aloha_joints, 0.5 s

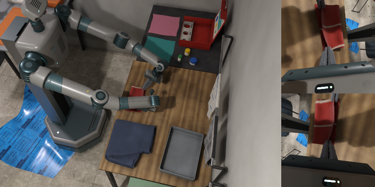R joints 73 8 -90 34 105 -94 -64, 674 -104 830, -45 21 -87, 89 1 -46, 3. L joints 66 5 -63 34 80 -102 -61, 672 78 831, -45 -22 -87, -89 -1 46, 3. Torso joints 763. Base. Camera 931 -981 2436, -14 52 -84, 97 23 -2
[1.155, 0.092, -1.102, 0.591, 1.397, -1.772, -1.060, 0.02, 1.274, 0.148, -1.571, 0.586, 1.833, -1.639, -1.112, 0.02, 0.763, 0.000, 0.000, 0.000]

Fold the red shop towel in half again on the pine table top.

[1.151, 0.100, -1.101, 0.614, 1.395, -1.768, -1.049, 0.14, 1.275, 0.163, -1.570, 0.621, 1.829, -1.625, -1.095, 0.10, 0.763, 0.000, 0.000, 0.000]
